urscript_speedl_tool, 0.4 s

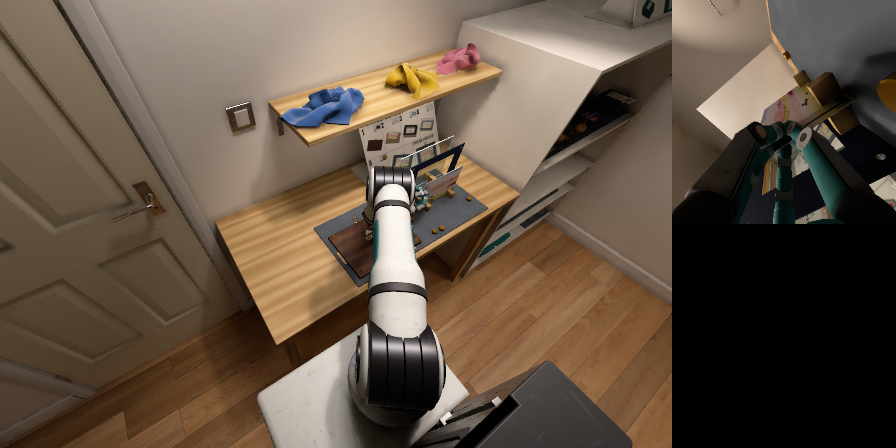R 350 815 827, 85 9 52, -52 -1 85, 8, tips 0 -9 148, 9 -2 150, 7 11 147, -7 11 147, -9 -2 150. Base. Head -32 50. Camera 911, 0 77 64, 100 0 0

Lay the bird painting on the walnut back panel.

speedl(in_tool([-0.079, 0.002, -0.006, 0.00, 0.00, 0.00]), a=5)
rq_move(221)
set_thumb([0.000, 0.040, -0.030])
set_index([-0.051, 0.018, -0.053])
set_middle([-0.031, -0.043, -0.047])
set_ring([0.031, -0.043, -0.047])
set_little([0.052, 0.017, -0.052])
set_base([0.000, 0.000, 0.000])
set_head([0.00, 0.00])
